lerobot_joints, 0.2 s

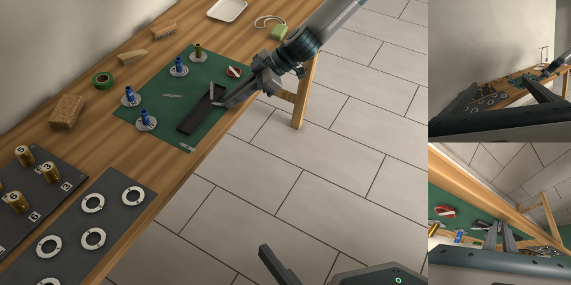R joints 93 107 -132 120 -164 26 -109, 419 -619 17, 68 -11 -72, 16 99 0, 14. L joints 39 34 -34 122 -97 41 -19, 581 -5 321, 31 -95 -7, -95 -31 -3, 128. Torso joints 712. Camera 619 173 805, -12 -63 -77, -98 21 -1
{"right_j1.pos": 92.7, "right_j2.pos": 106.6, "right_j3.pos": -132.1, "right_j4.pos": 119.8, "right_j5.pos": -164.5, "right_j6.pos": 25.9, "right_j7.pos": -109.4, "right_grip.pos": 11, "left_j1.pos": 39.2, "left_j2.pos": 34.3, "left_j3.pos": -34.1, "left_j4.pos": 122.0, "left_j5.pos": -97.5, "left_j6.pos": 41.2, "left_j7.pos": -19.3, "left_grip.pos": 100, "t1.pos": 712.4}

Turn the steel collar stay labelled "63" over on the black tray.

{"right_j1.pos": 92.9, "right_j2.pos": 106.4, "right_j3.pos": -132.4, "right_j4.pos": 119.8, "right_j5.pos": -164.6, "right_j6.pos": 26.0, "right_j7.pos": -109.2, "right_grip.pos": 8, "left_j1.pos": 39.2, "left_j2.pos": 34.3, "left_j3.pos": -34.1, "left_j4.pos": 121.9, "left_j5.pos": -97.5, "left_j6.pos": 41.3, "left_j7.pos": -19.2, "left_grip.pos": 100, "t1.pos": 712.2}
